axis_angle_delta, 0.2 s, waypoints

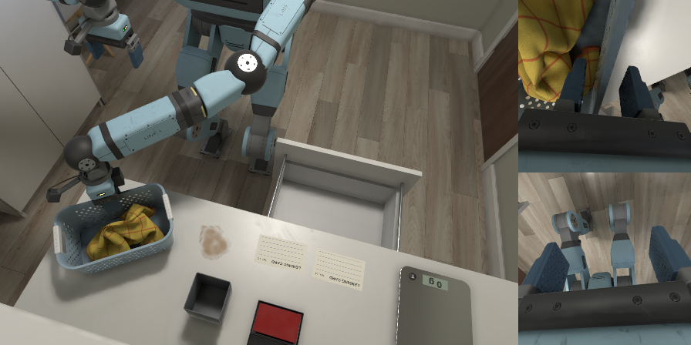R 471 -132 1077, 0 0 -100, 0 -100 0, 94. L 757 -71 875, 12 9 -99, -80 -58 -15, 40. Camera 1034 361 1659, -50 -11 -86, -26 96 3

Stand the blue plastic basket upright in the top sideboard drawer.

right position: 0.0 0.0 0.0
left position: 0.0 0.0 0.0; gripper: 0.0
